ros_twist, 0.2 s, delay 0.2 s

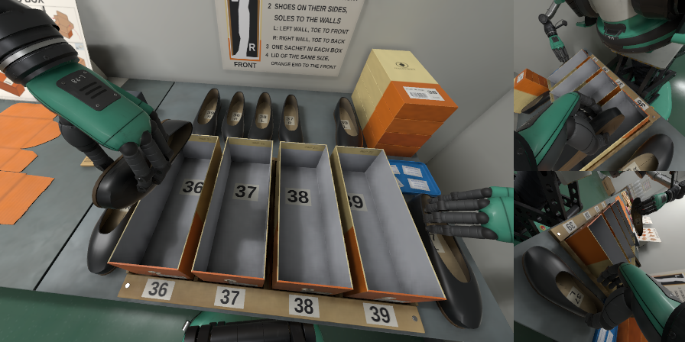R 272 -379 75, 34 -5 -94, 16 99 0, 63, tips 15 7 124, 21 85 125, 4 86 125, -12 86 122, -28 88 109. L 344 157 181, -6 19 -98, 30 94 17, 29, tips 15 -24 124, 22 -67 125, 5 -70 126, -12 -68 122, -28 -65 109. Base. Head -5 41. Camera 175 -7 407, 60 -6 -80, -8 -100 2

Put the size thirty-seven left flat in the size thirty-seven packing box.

right_twist: {linear: {x: -0.002, y: -0.007, z: -0.103}, angular: {x: 0.00, y: 0.03, z: 0.03}}
right_gripper: {position: 0.063}
right_thumb: {thumb_x: 0.000, thumb_y: 0.000, thumb_z: 0.000}
right_index: {index_x: 0.000, index_y: 0.000, index_z: 0.000}
right_middle: {middle_x: 0.000, middle_y: 0.000, middle_z: 0.000}
right_ring: {ring_x: 0.000, ring_y: 0.000, ring_z: 0.000}
right_little: {little_x: 0.000, little_y: 0.000, little_z: 0.000}
left_twist: {linear: {x: 0.004, y: -0.016, z: -0.127}, angular: {x: 0.26, y: -0.17, z: 0.03}}
left_gripper: {position: 0.014}
left_thumb: {thumb_x: 0.000, thumb_y: 0.000, thumb_z: 0.000}
left_index: {index_x: 0.000, index_y: 0.000, index_z: 0.000}
left_middle: {middle_x: 0.000, middle_y: 0.000, middle_z: 0.000}
left_ring: {ring_x: 0.000, ring_y: 0.000, ring_z: 0.000}
left_little: {little_x: 0.000, little_y: 0.000, little_z: 0.000}
cmd_vel: {linear: {x: 0.000, y: 0.000}, angular: {z: 0.00}}
head: {pan: 0.00, tilt: 0.00}
